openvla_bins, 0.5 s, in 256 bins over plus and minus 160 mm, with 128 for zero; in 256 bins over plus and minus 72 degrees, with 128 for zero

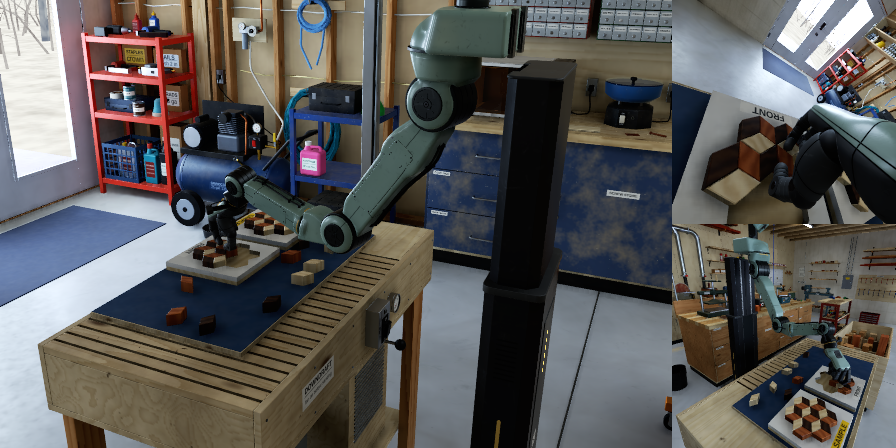R -320 68 1989, 6 92 39, -57 -29 77, 14, tips 23 33 129, 23 77 131, 8 54 76, -14 51 67. Base. Camera 827, 0 -93 -36

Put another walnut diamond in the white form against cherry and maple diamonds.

139 120 103 128 130 129 49 127 124 128 127 134 127 128 127 136 128 127 133 128 128 128
